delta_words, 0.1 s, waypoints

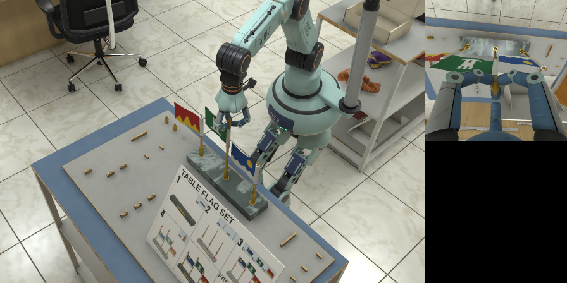R 79 989 986, 2 100 1, 26 0 -96, 9, tips 0 -12 131, 9 5 131, -14 7 132. Base. Camera 2137, 2 73 68, 100 -2 0

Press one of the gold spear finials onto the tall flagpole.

R right 2 down 10 away 1 close 9t499509493i489497493m518488485
